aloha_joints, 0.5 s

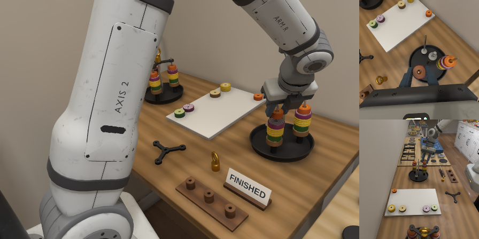R joints 0 22 112 42 42 84, 583 104 1008, 20 45 -87, 91 -41 0, 33. Torso joints 500. Base. Camera 72 -319 1393, 39 76 -52, 85 -52 -11
[-0.007, 0.377, 1.947, 0.741, 0.734, 1.461, 0.30, 0.500, 0.000, 0.000, 0.000]

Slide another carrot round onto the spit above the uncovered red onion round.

[-0.007, 0.400, 1.961, 0.770, 0.705, 1.422, 0.39, 0.500, 0.000, 0.000, 0.000]
